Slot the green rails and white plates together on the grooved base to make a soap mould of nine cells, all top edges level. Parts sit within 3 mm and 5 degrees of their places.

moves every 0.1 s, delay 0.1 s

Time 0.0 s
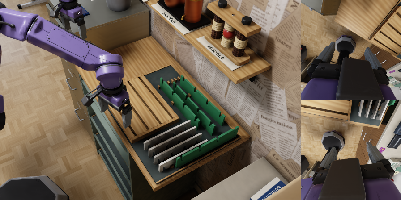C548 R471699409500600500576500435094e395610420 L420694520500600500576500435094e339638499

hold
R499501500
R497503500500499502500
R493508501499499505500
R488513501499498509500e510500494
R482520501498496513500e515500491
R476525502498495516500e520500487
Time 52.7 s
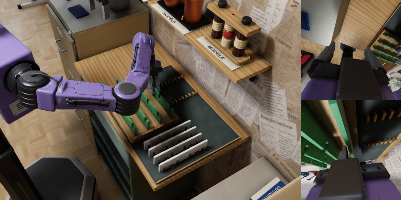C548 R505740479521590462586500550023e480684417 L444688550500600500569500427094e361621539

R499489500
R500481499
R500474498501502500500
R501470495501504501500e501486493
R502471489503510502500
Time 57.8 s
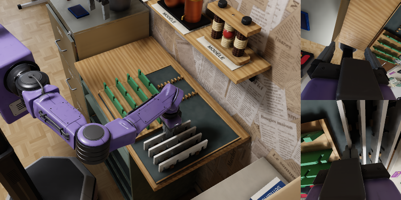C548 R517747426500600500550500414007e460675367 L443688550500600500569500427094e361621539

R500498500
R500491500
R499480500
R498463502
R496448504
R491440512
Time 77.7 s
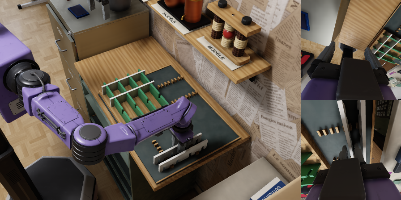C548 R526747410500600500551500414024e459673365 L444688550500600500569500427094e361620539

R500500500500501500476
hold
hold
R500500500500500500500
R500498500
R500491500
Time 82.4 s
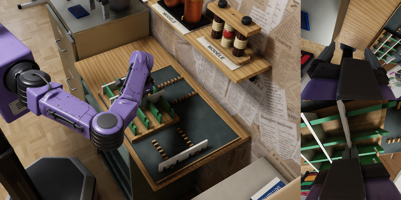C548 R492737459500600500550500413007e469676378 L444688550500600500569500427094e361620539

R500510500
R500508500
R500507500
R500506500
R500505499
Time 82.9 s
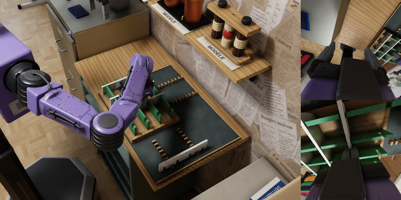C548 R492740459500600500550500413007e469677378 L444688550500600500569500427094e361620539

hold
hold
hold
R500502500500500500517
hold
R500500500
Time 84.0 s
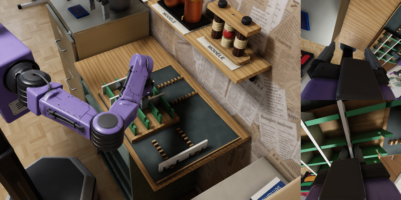C548 R491738459500600500550500413024e469676378 L443688550500600500569500427094e361620539

R505477493
R511483486
R520489473
R528492462
R535495451
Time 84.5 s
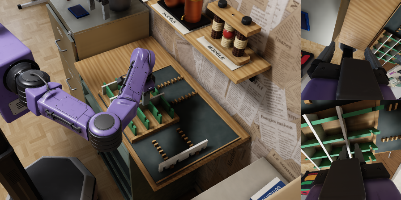C548 R495730454500600500550500413024e466674373 L443688550500600500569500427094e361620539

R539497445
R541498442
R542499441
R543500441e485493484 Le501500500
R543502441
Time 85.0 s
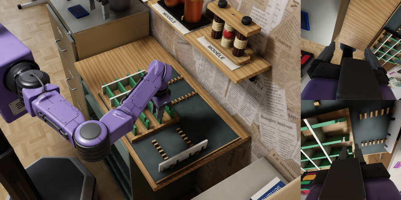C548 R510729432500600501550501414024e459672365 L443688550500600500569500427094e361620539

R543504441
R541506443
R537509448
R532513455
R525516466
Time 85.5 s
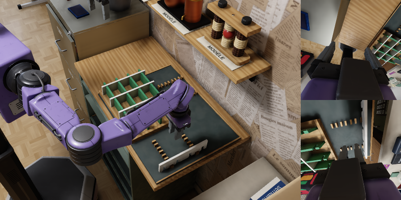C548 R525731410499600501550501414024e456671363 L444688550500600500569500427094e361620539

R518518476
R510516487
R505514493
R502509498
R500506499
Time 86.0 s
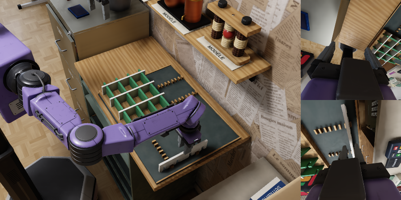C548 R531738402500600500550500413024e457672364 L444688550500600500569500427094e361620539

R500504500
hold
hold
hold
hold
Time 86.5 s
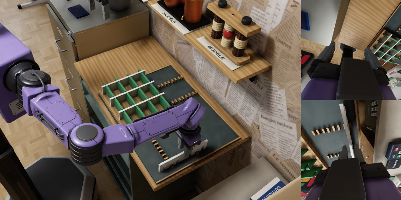C548 R531739402500600500550500413024e457672364 L444688550500600500569500427094e361620539

R500506501500499500500
R500513501
R500519501
R500520500
R500517500
R499513500500500499500
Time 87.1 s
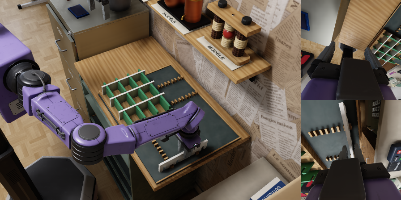C548 R531745402500600500551500414024e458672365 L444688550500600500569500427094e361620539

hold
hold
R500501500
R500500500500500500476
hold
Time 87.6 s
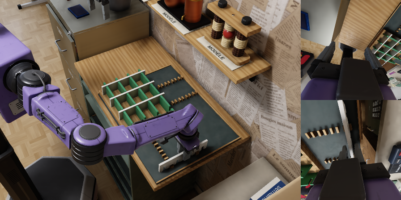C548 R531747402501600500551500414019e458672364 L443688550500600500569500427094e361620539

hold
hold
R500498500
R500492500
R500482500
R499467502
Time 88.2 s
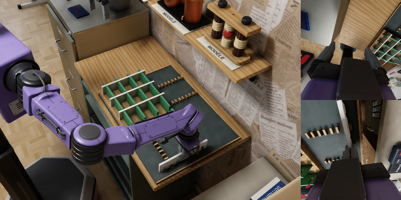C548 R531746402500600500551500414007e458672364 L444688550500600500569500427094e361620539

R497454504
R492444510
R486441517
R478447527
R472456536
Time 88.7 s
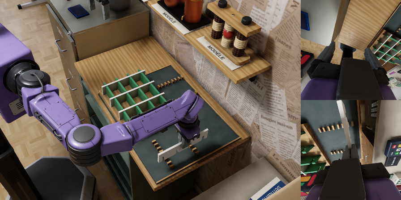C548 R529728406501600500551500414007e456671362 L444688550500600500569500427094e361620539

R465469545
R460480551
R457490554
R456496554
R459500550
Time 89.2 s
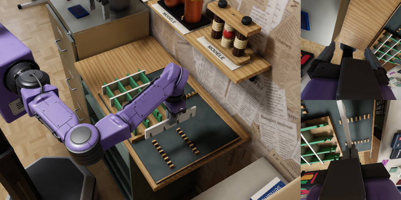C548 R515717423501600500551499414007e457671363 L444688550500600500569500427094e361620539

R464501545
R471503537
R477504529
R485507518
R491509510
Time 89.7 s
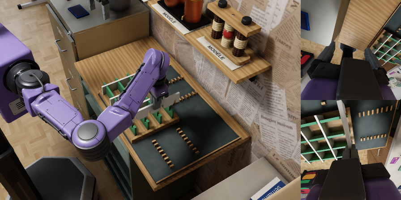C548 R503718439501600500551499414007e461672367 L444688550500600500569500427094e361620539

R496510504
R499509501
R500507501
R500505500
hold
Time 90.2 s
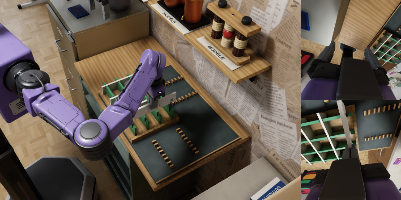C548 R502722441501600500551500414007e461672367 L444688550500600500569500427094e361620539

hold
hold
R500500500
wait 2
R500503500
R500506500500501500500
R500510500
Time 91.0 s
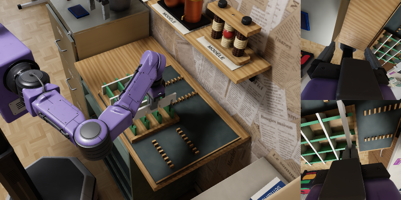C548 R502723441500600500551500414007e461672367 L444688550500600500569500427094e361620539

R500513500
R500514500
R500514500
R500513500
R500512500
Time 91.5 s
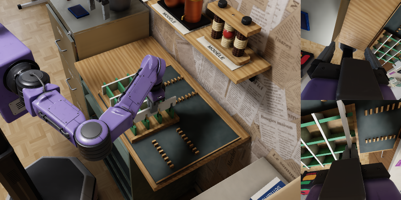C548 R502728441500600500550500414007e461672367 L444688550500600500569500427094e361620539

R500512500
R500512500
R500512500
R500512500
R499512500
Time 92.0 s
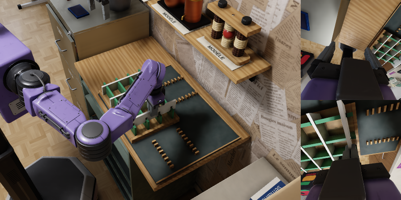C548 R502733441500600500550500414007e461673367 L444688550500600500569500427094e361620539

R500513500
R500513500
R500512500
R500511500
R499509500
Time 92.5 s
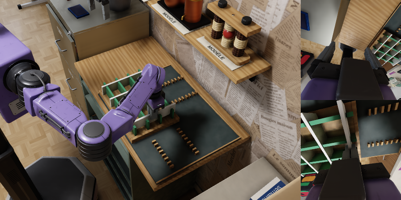C548 R502738441500600500550500413007e462673368 L444688550500600500569500427094e361620539

R500508500
R500507500
R500506500
R500505500
hold
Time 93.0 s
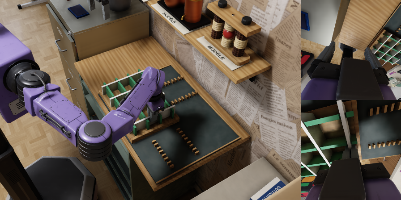C548 R502740441500600500550500414007e462673368 L443688550500600500569500427094e361620539

hold
hold
hold
R500502499500500500523
hold
R500500500
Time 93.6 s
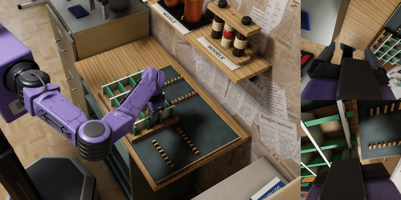C548 R502741441501600500550500414030e462673368 L443688550500600500569500427094e361620539

R500497500
R499491500
R499484500
R499471500
R497459500500500501530
